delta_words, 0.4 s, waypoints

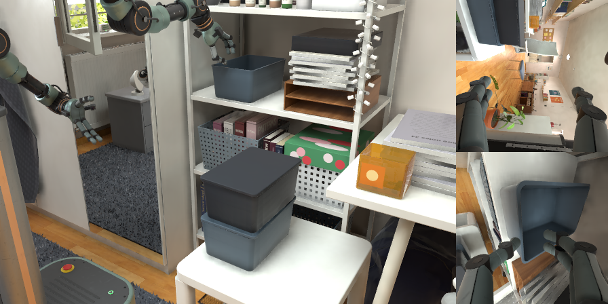R -6 287 1596, 48 78 40, 40 -60 70, 37, tips 0 -27 145, 12 27 147, -12 26 147. L -451 447 1332, 74 6 -67, 3 -100 -6, 126, tips 0 75 145, 12 -74 147, -12 -74 147. Camera 1282, 0 39 92, 100 1 0

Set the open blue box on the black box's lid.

R right 16 down 6 away 9 tipnear 1 ccw 1 close 1i500499500m500500500 L right 0i500500500m500500500
